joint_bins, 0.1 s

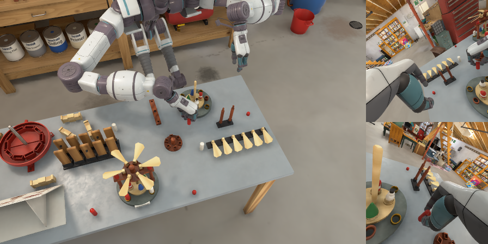R joints 114 53 -82 114 71 -54 22, 733 -102 81, 4 5 -100, 73 68 7, 5, tips 20 39 153, 24 73 155, 8 54 84. L joints 120 59 -62 128 69 -89 56, 657 194 276, 5 -1 -100, -99 13 -5, 22, tips 21 -28 153, 22 -87 154, 9 -54 93. Torso joints 325. Base. Camera 1475 -479 1299, -50 23 -83, 42 91 0

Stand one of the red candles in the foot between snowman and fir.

128 129 130 137 122 123 141 0 129 128 128 128 128 128 128 128 127 128 128 128 128 128 128 128 47 128 128 128 128 128 128 128 128 128 128 128 128 128
